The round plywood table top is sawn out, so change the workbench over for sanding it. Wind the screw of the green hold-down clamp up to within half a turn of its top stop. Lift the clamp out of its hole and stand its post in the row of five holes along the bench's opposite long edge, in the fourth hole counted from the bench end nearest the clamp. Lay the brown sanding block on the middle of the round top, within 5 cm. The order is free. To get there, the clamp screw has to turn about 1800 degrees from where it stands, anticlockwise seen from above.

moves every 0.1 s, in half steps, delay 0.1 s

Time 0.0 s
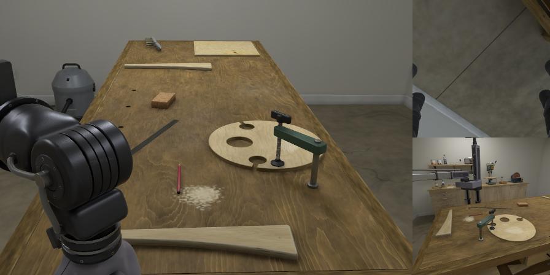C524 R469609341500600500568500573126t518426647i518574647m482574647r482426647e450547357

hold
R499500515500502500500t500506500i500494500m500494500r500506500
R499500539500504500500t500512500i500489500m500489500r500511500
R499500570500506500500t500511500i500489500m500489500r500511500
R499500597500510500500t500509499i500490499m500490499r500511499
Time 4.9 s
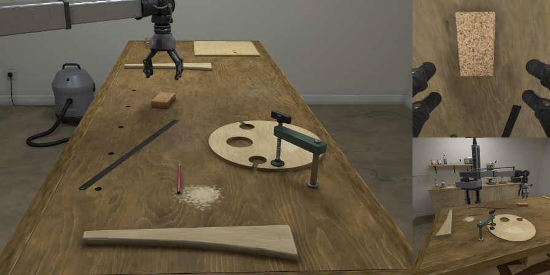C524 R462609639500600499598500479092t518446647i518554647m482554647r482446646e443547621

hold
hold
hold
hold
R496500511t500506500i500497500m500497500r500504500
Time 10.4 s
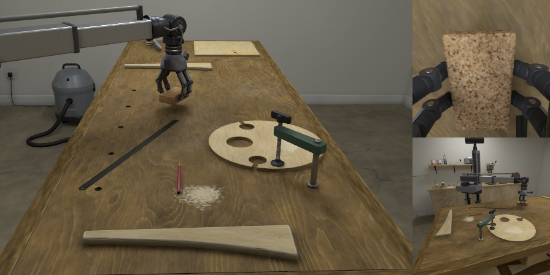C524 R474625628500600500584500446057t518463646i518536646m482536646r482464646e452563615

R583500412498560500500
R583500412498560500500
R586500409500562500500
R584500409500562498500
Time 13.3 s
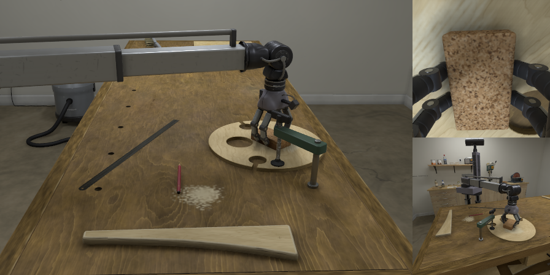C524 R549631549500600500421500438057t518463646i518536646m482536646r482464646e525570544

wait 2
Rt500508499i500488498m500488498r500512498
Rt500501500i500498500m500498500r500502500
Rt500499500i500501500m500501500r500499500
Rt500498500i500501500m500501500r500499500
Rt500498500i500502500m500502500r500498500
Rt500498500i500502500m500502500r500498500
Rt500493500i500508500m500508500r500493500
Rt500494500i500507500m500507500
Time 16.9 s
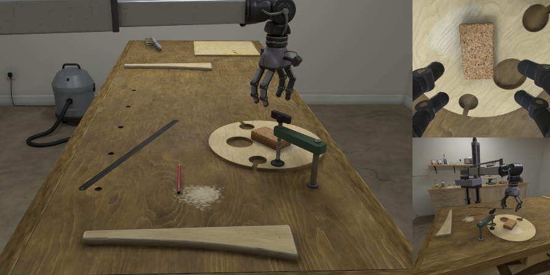C524 R547600547500600500421500438073t518455646i518545646m482544646r482455646e523538543

R452500421t500512500i500488500m500488500r500512500
R478500400m500493500
R511500393t500508499i500487498m500487498r500512498
R536502406t500501500i500499500m500498500r500501500
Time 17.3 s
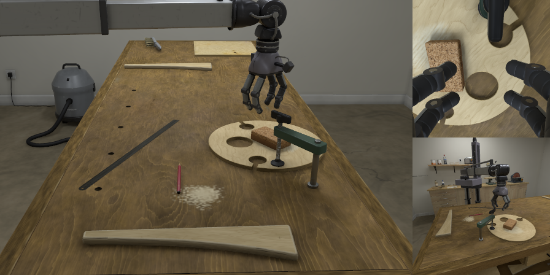C524 R540600529500600500421500438048t518468646i518532646m482532646r482468646e515538528

R544502422t500502500i500497500m500497500r500502500
R540500442t500513497i500483496m500483496r500517496
R530498459t500501501i500499501m500500501r500501501
R516500480t500506499i500491499m500491499r500508499
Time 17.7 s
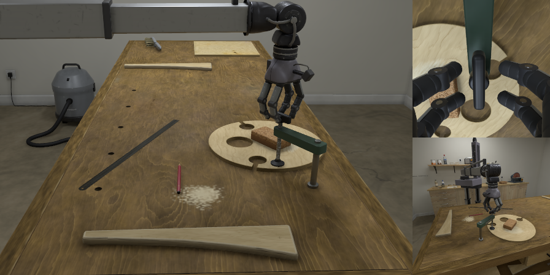C524 R549600513500600500421500438025t518478645i518520644m482519644r482480644e524538510

Rt500494501i500508502m500509502r500492502
R500500500t500496501i500506501m500506501
hold
R498498502t500502501i500498501m500497501r500502501
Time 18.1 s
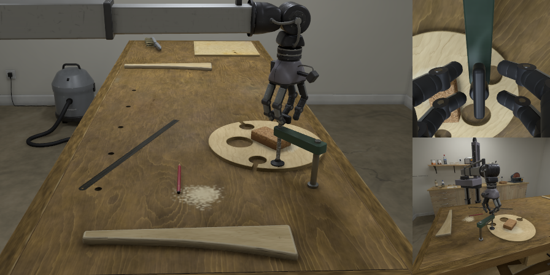C524 R550600512500600500421500438037t518473646i518526646m482526646r482474646e525539509

R496500511t500509500i500490500m500490500r500509501
R493500516t500504499i500496499m500495499r500503500
R494500512t500514495i500481493m500481493r500519493
R497498505500492500500t500504500i500497500m500496500r500503500
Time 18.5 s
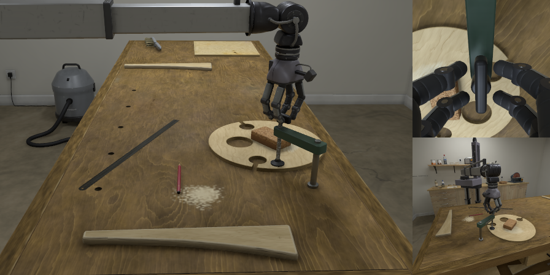C524 R549600514500600500421500438026t518478646i518520646m482520646r482479647e524539511

R500500500500454500500i500498501r500503501
R500500500500414500500i500505502r500496502
R500500500500394500500t500509496i500486494m500486494r500515494
R500500500500390500500t500519491i500472486m500472485r500529485
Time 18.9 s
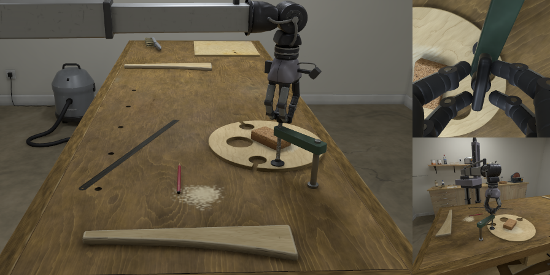C524 R549600514500600500455500411019t518483646i518518646m482516646r482482646e524538512

R500500500500390500500i500472486
R498500500500388500500t500510496i500483493m500483492r500519491
R498498500500388500500t500503499i500493498m500493498r500510497
R498500502500390500500
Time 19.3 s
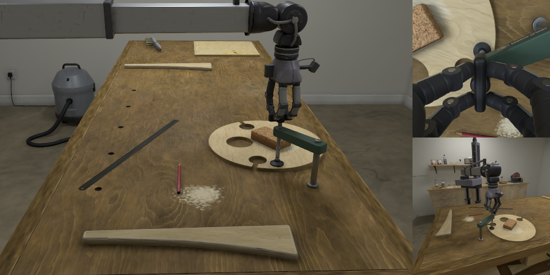C524 R549600514500600500536500407008t518488644i518511644m482510644r482487644e523538512

R500500502500392500500i500493497m500493497r500509496
R500500502500392500500t500502498i500494497m500493497r500508496
R500500500500390500500t500502499i500495498m500495498r500507497
R500500500500390500500t500502499i500496498r500507498
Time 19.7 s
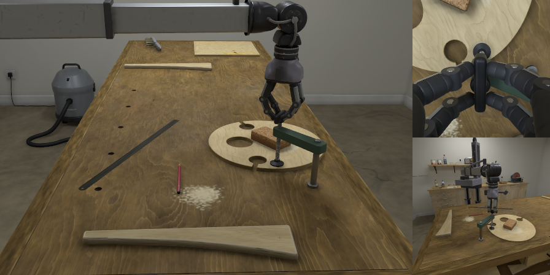C524 R548600515500600500593500464009t518487644i518512644m482511644r482486645e523539512

R500500500500390500500t500505498i500492497m500492497r500512496
R500500500500390500500t500507497i500489495m500489495r500514494
R502500500500388500500
R502500500500392500500r500513495
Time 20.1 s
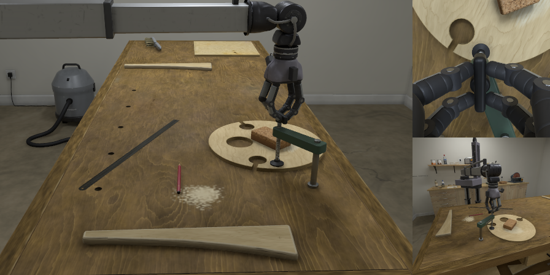C524 R548600515500600500590500544009t518487644i518512644m482510644r482486644e523539512

R502500500500390500500i500490496m500490496
R502500498500390500500
R502500498500392500500
R502500498500390500500i500489495m500489495
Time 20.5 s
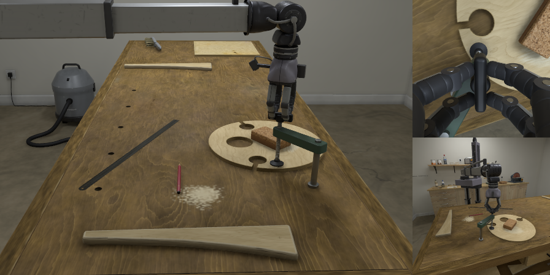C524 R548600515500600500528500596009t518487644i518512644m482511644r482487644e523539512

R502500500500390500500
R502500500500390500500
R502500500500392500500
R502500498500392500500
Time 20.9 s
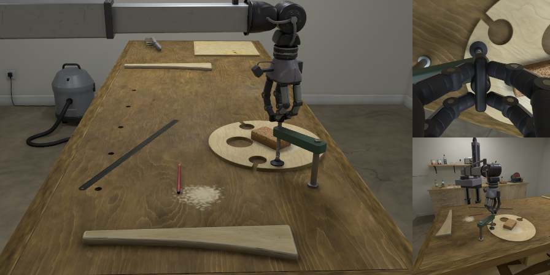C524 R548600515500600500448500586008t518488644i518512644m482511644r482487644e523539512

R502500498500388500500m500488494
R502500500500392500500
R500500500500416500500i500488495r500513495
R500500500500440500500t500504499i500491497m500490496r500510496
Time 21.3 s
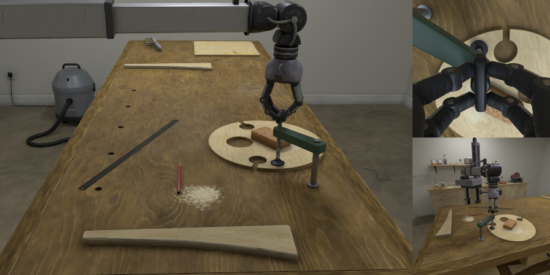C524 R548600515500600500403500523008t518488644i518512644m482511644r482487645e523539512

R500500500500470500500t500501500i500497499m500497499r500504499
Rt500499500i500501500m500501500r500499500
Rt500499500i500501500m500501500r500499500
R502500500502502500500t500498500i500502500m500502500r500498500
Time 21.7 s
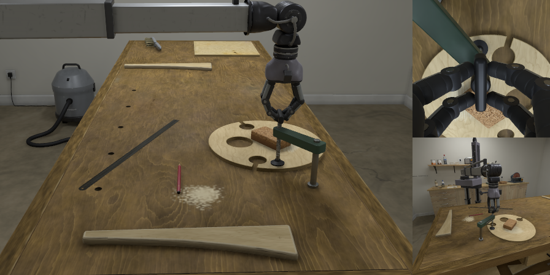C524 R548600515500600500400500504011t518486644i518513644m482513645r482486645e523539513

R502500500500516500500t500498500i500502500m500502500r500498500
R500500500500538500500t500494500i500507500m500508500r500494500
R500500500500572500500t500487502i500514502m500517501r500487501
R500498500500602500500t500480502i500519502m500525501r500482502
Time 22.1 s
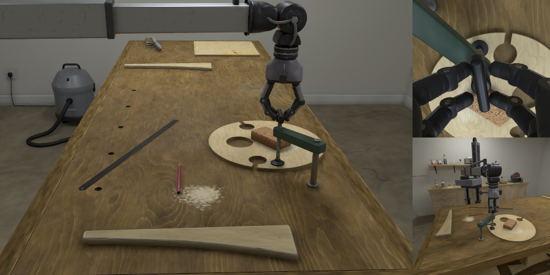C524 R548600515500600500403500524020t518482644i518517644m482518645r482482645e523539512

R500500500500618500500t500478502i500521502m500523501r500479501
R500500500500620500500t500483501i500518501m500516501r500482501
R500500500500618500500t500491500
R500498500500620500500r500494500
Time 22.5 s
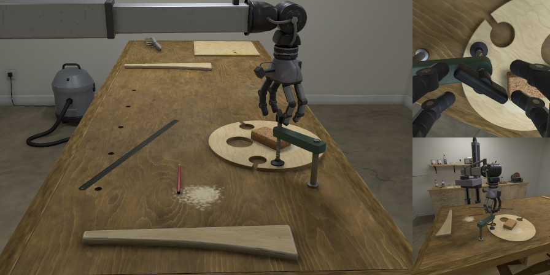C524 R548600515500600500455500590066t518458647i518540647m482542647r482460647e523539512

R500500500500620500500
R500500500500620500500
R500500500500618500500
R500500500500618500500
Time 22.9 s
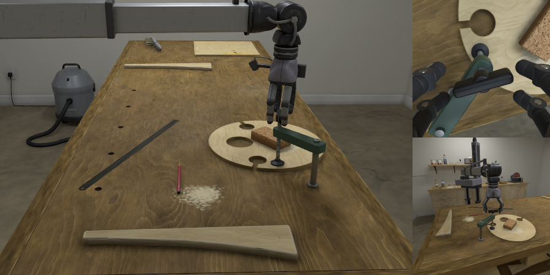C524 R548600515500600500543500590071t518456647i518543647m482544647r482456647e523538512

R500500500500618500500
R500500500500616500500
R500500500500620500500
R500500500500620500500
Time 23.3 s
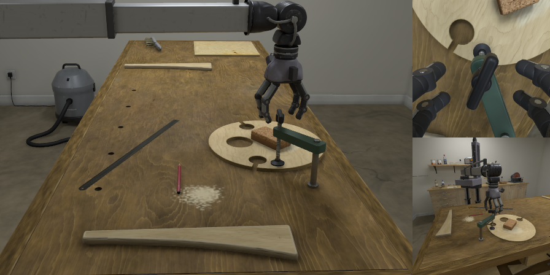C524 R548600515500600500597500523071t518456647i518543647m482544647r482456647e523538512

R500500500500618500500
R500500500500618500500
R500500500500620500500
R500500500500618500500
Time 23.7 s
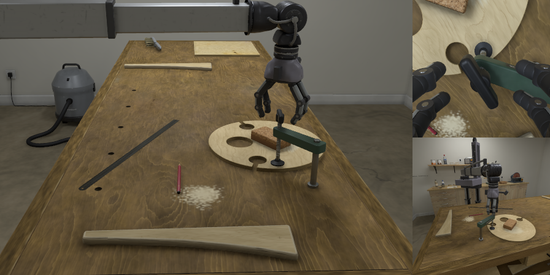C524 R548600515500600500579500438071t518456647i518543647m482544647r482456647e524538512

R500500500500618500500
R500500500500620500500
R500500500500620498500
R500500500500620498500
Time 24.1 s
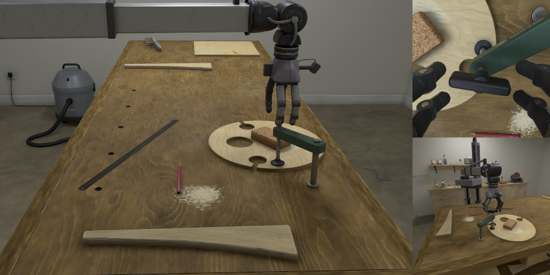C524 R548600515500600500501500400071t518456647i518543647m482544647r482456647e524538512

R498500500500618500500
R500500500500618502500t500503500i500497500m500497500r500503500
R500500500500618500500t500509500i500492500m500492500r500508500
R500500500500610500500t500512500i500488500m500488500r500512500
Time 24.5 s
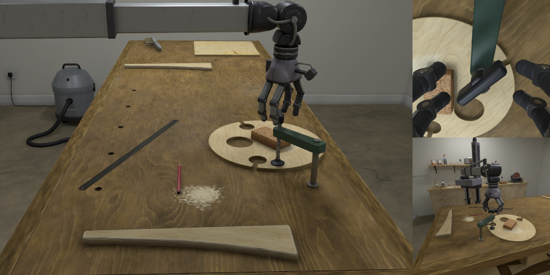C524 R548600515500600500416500446065t518460647i518541647m482541647r482459647e523538512

R500500500500570500500t500512500i500488500m500488500r500512500
Rt500512500i500488500m500488500r500512500
Rt500512500i500488500m500488500r500512500
R500500500500500500500t500512500i500487500m500487500r500512500
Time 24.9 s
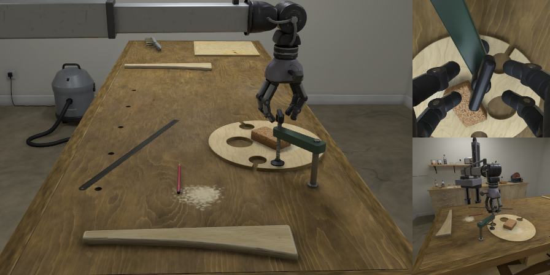C524 R548600515500600500403500474039t518473647i518528647m482529647r482471647e523538512

Rt500505500i500489500m500489500r500511500
Rt500505500i500494500m500494500r500506500
Rt500501500i500498499m500498499r500502499
Rt500506498i500491497m500492497r500508497
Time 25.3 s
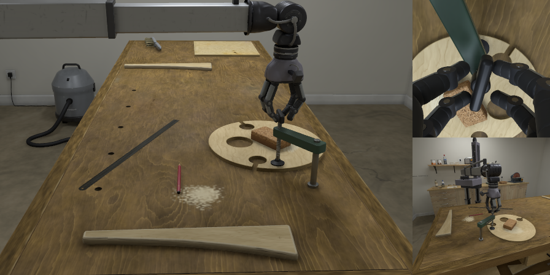C524 R548600515500600500403500474021t518482647i518519647m482517647r482481647e523538512

R500500500500492500500t500510495i500484493m500485493r500516493
R500500500500450500500t500512495i500481492m500483493r500518493
R500500500500406500500t500510497i500485494m500487495r500515494
R498500500500388500500t500506498i500490496m500491497r500511496
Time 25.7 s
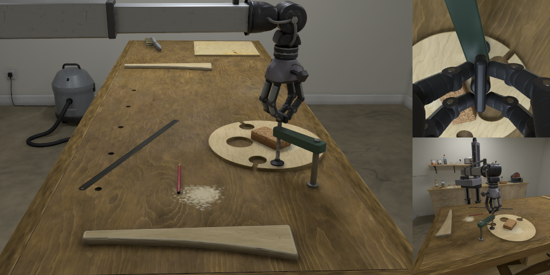C524 R548600515500600500414500450008t518488644i518512645m482511644r482486645e523538512

R498500500500384500500t500506498
R500500500500380500500t500504498i500492497m500494498r500508497
R500500500500382500500t500502499i500495498m500497499r500506498
R500500500500380500500t500501500i500497499m500499500r500504499
